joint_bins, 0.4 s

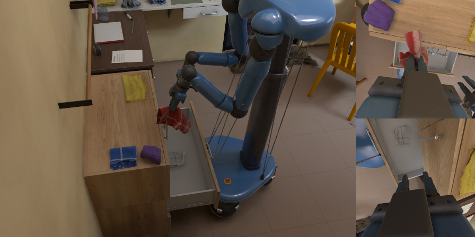R joints -9 -22 129 -3 -91 -81, 350 -181 844, 27 0 -96, 96 0 27, 40. L joints -19 2 131 -7 -113 15, 451 114 975, 36 -1 -93, 0 -100 1, 12. Torso joints 691. Base. Camera 643 1333 2124, -13 -70 -71, -98 17 1

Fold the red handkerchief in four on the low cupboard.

128 128 128 128 128 128 108 119 153 119 119 129 131 17 128 128 128 128
